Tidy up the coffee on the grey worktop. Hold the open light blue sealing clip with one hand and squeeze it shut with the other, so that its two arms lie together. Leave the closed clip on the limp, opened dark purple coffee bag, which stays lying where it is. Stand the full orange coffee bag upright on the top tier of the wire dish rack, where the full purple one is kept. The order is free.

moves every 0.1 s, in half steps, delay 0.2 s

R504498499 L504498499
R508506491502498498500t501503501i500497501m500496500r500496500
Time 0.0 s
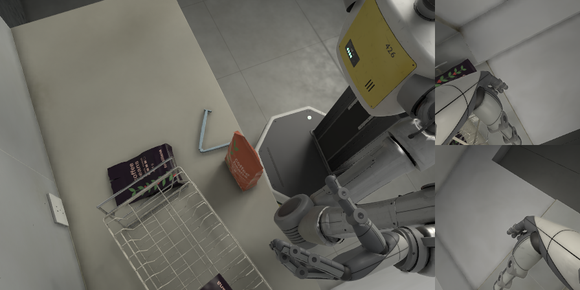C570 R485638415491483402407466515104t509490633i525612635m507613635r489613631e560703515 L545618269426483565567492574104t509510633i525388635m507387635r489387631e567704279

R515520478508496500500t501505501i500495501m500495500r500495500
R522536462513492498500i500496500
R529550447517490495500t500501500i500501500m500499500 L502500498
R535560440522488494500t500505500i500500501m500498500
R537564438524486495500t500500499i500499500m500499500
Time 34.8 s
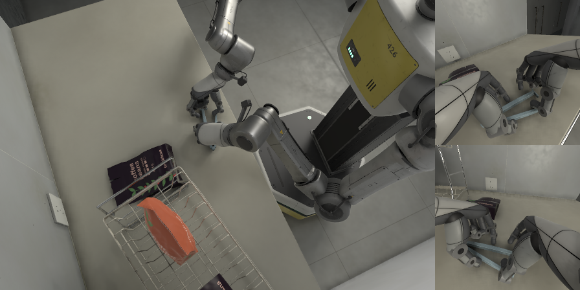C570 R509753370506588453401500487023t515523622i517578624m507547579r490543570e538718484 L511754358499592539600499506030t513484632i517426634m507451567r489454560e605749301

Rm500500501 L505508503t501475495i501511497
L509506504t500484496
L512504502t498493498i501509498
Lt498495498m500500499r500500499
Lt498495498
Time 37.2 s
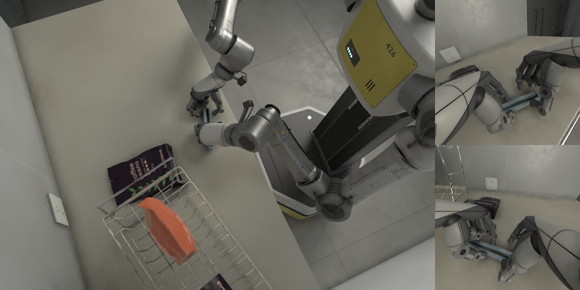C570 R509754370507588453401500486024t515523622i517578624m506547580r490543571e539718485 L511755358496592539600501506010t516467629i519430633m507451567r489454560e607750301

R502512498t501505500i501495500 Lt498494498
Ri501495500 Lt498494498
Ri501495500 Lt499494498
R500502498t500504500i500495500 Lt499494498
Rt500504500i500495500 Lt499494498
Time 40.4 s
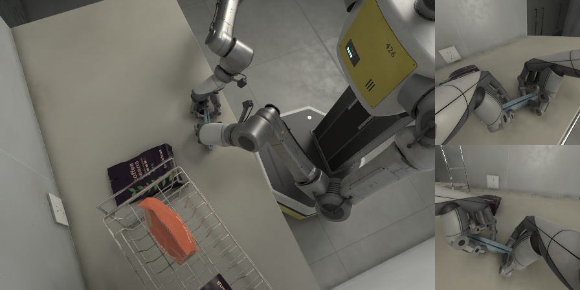C570 R509757370507588453401500485007t517534621i519564623m507549567r489547559e540719485 L511754358497592539600500506009t516465629i519431633m507451567r489454560e606750301

Rt500505499i501495498 L501460494t498510503i499491502m500501503r500501503
Rt500502500i500498500 L503454484502498500500t496519504i498482502m500501506r500502506
Rt500501500m500499501 L507452467506496501500t496522503i498480501m500501506r500502508
Rt499502499i500498499r500500501 L508452440510492502500t497518501i499484499m500500507r500502507
R502498498t500503499i501497498 L510454420514490501500t498512500i499490499m500500506r500501505
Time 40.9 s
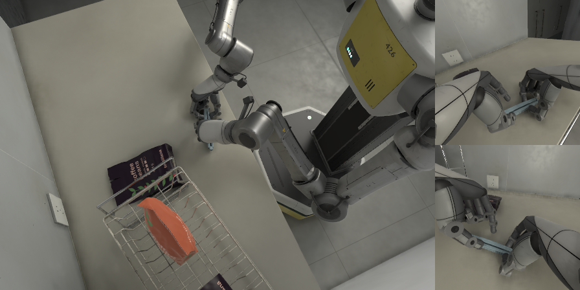C570 R509757370507588453401500485007t517534621i519564623m507549568r489546560e540719485 L512745356497591540600500507029t514479633i518417637m507452572r489455564e603748300

R502488498t500504499i501496498 L512454409514488501500t499507500m500501505
R502476498t499502500i500498500 L513454407516488503500t499504500i499497500m500501503
R502470500t500503500 L512456413514488503500r500500501
R502466500t500503500i500497500m500500501 L512460423512488502500t500501500
R502458500i501496499r500499501 L508470442510492502500
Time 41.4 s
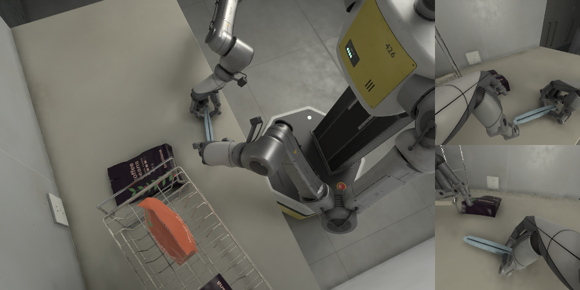C570 R509754370507588453401500485007t517533621i519564623m507548569r489546561e538717485 L514733334490585551598501518051t511495634i516403636m507453579r489457571e609746289

R502452500t500504499 L506482462506494501500
R502454500t500504499i501495498m500500501 L504490482
R502466500t500504499 L503496495
R502480498 L502498500500500500500
L502500500
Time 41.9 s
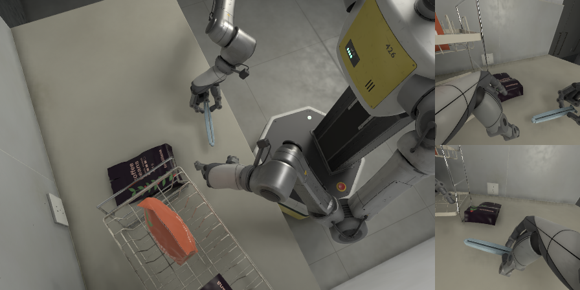C570 R509743370507588453401500485006t517534622i519564624m507548570r489545562e534712485 L515727323486582556597500523052t511496634i516403636m507453580r489457571e611745285

hold
hold
hold
hold
hold
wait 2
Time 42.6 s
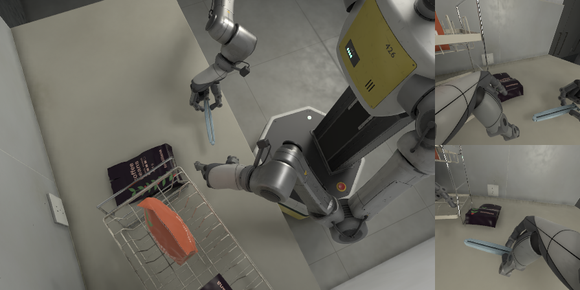C570 R509742370507588453401500485006t517534622i519564624m507548570r489545562e534711484 L515727323486582556597500523052t511496634i516403636m507453580r489457571e611745285

R487494485e491506482
R472492468e481506463
R455488450e470502447 L502500500
R443486439e464496436
R436484432t500505499e464492427
R435482430t500506499i501494498m500500499e464490423
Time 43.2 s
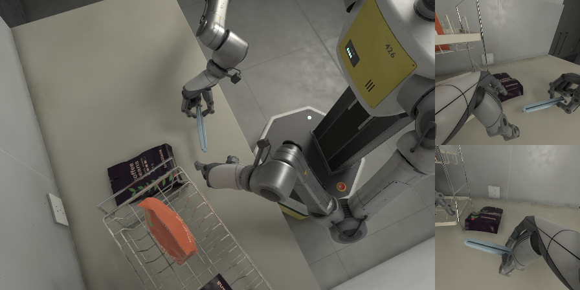C570 R502740362507588453401500485006t517534622i519564624m507548570r489545562e530712478 L515727324486582556597500523052t511496634i516403636m507453580r489457571e611746285

R433482429t500507498i501493497r500501499e467488422
R433484429t500507498i501492497m500500498e469486420
R433484429t500508497i501492496r500501498e472482419
R436488432t500509497i501491496m500501499e479484424
R457512452t500509497e493498445
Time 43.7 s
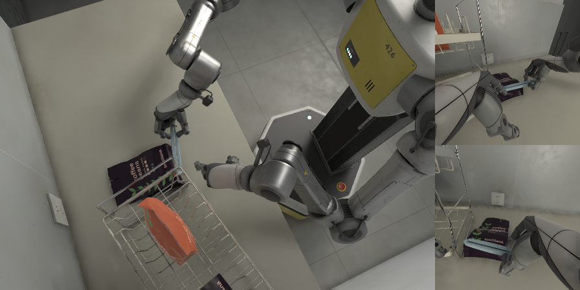C570 R481736341508588454401501484005t517534622i519563624m507548569r489546561e519708453 L515727324486582556597500524052t511496634i516403636m507453580r489457571e611746285

R478536477t500509497e504514470
R493538494t500509497e508520489
R500526500t500509497
R502518502t500506498i501494497m500500499
R502514502t500504499i501496498m500499500
